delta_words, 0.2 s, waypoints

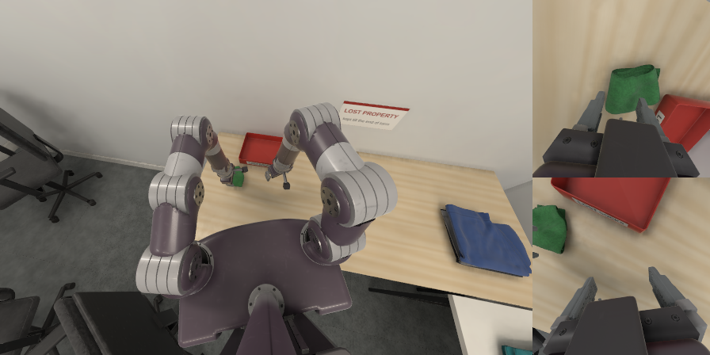R 54 751 429, -7 96 26, 91 -4 41, 94. L -184 835 447, 2 97 23, 8 -23 97, 58. Base. Camera 1665, 0 88 48, 100 0 0

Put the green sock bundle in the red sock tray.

R right 0 L right 1 down 18 near 4 tipaway 2 cw 2 tipright 1 open 3 B500500500
